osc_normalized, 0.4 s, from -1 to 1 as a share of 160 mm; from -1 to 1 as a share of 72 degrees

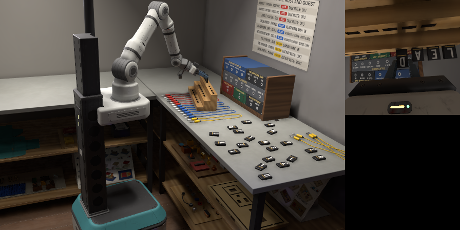R 672 126 151, 81 -34 -48, 39 92 0, 31. Base. Camera -636 -1766 796, 46 81 -38, 88 -48 3

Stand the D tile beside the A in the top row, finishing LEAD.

[-0.003, 0.000, -0.075, 0.000, 0.000, 0.000, 0.61, 0.000, 0.000, 0.000]
